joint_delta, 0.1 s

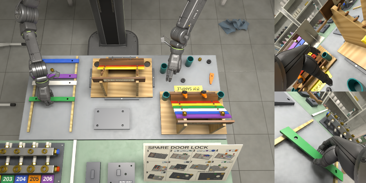R joints 35 31 -41 67 28 -48 26, 621 -261 33, 0 0 -100, 100 0 0, 21, tips 13 19 106, 18 52 105, 3 53 105, -8 34 55, -18 33 50. L joints 90 76 -120 104 47 -23 46, 513 371 152, 10 0 -100, -98 20 -10, 81, tips 13 11 103, 20 -89 104, 6 -90 105, -8 -33 56, -18 -33 50. Torso joints 822. Base. Camera 1010 196 1246, -34 1 -94, 1 100 0

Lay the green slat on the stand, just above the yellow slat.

R504517507545507461507485t501507499i500495498m500498500r500500500l500500499 Lt500500500i500500500r500500500l500500500 B500500500
